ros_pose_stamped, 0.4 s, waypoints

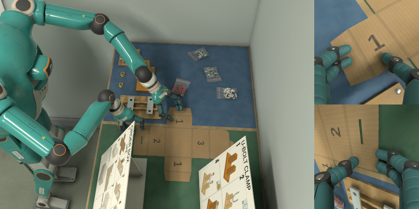R 550 -103 26, 50 2 -87, -87 -1 -50, 27, tips 0 -22 146, 12 22 147, -12 23 147. L 706 1 21, 60 -26 -76, -51 -85 -11, 50, tips 0 34 145, 12 -33 147, -12 -32 146. Base. Camera 734 -1190 1557, -6 63 -78, 100 8 0
right_pose: {position: {x: 0.5503, y: -0.1031, z: 0.0258}, orientation: {x: -0.687, y: 0.680, z: -0.176, w: 0.187}}
right_gripper: {position: 0.0272}
right_thumb: {thumb_x: 0.0000, thumb_y: -0.0218, thumb_z: 0.1458}
right_index: {index_x: 0.0115, index_y: 0.0224, index_z: 0.1470}
right_middle: {middle_x: -0.0115, middle_y: 0.0226, middle_z: 0.1468}
left_pose: {position: {x: 0.7062, y: 0.0006, z: 0.0215}, orientation: {x: 0.898, y: -0.268, z: 0.347, w: 0.044}}
left_gripper: {position: 0.0496}
left_thumb: {thumb_x: 0.0000, thumb_y: 0.0341, thumb_z: 0.1452}
left_index: {index_x: 0.0115, index_y: -0.0333, index_z: 0.1469}
left_middle: {middle_x: -0.0115, middle_y: -0.0320, middle_z: 0.1465}
base: {forward: 0.0000, left: 0.0000, turn_left: 0.000}

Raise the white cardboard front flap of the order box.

right_pose: {position: {x: 0.5543, y: -0.1033, z: 0.0309}, orientation: {x: -0.686, y: 0.680, z: -0.178, w: 0.189}}
right_gripper: {position: 0.0120}
right_thumb: {thumb_x: 0.0000, thumb_y: -0.0217, thumb_z: 0.1458}
right_index: {index_x: 0.0115, index_y: 0.0191, index_z: 0.1469}
right_middle: {middle_x: -0.0115, middle_y: 0.0173, middle_z: 0.1460}
left_pose: {position: {x: 0.7057, y: 0.0005, z: 0.0088}, orientation: {x: 0.900, y: -0.270, z: 0.340, w: 0.041}}
left_gripper: {position: 0.0547}
left_thumb: {thumb_x: 0.0000, thumb_y: 0.0387, thumb_z: 0.1460}
left_index: {index_x: 0.0115, index_y: -0.0331, index_z: 0.1470}
left_middle: {middle_x: -0.0115, middle_y: -0.0342, middle_z: 0.1475}
base: {forward: 0.0001, left: 0.0000, turn_left: 0.000}
